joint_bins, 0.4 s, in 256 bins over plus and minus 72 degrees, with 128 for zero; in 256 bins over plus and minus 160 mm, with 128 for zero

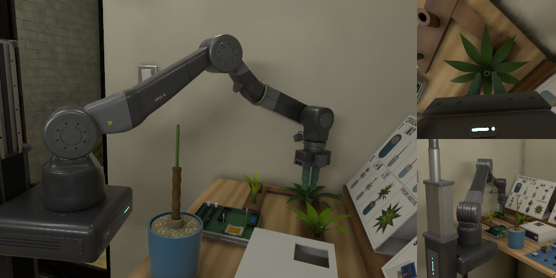R joints -27 68 42 0 70 88, 716 259 70, 0 0 -100, 88 48 0, 24. Torso joints 481. Base. Camera 437 -665 407, -6 98 -21, 100 7 5

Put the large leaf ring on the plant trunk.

128 130 129 128 125 128 56 128 128 128 128
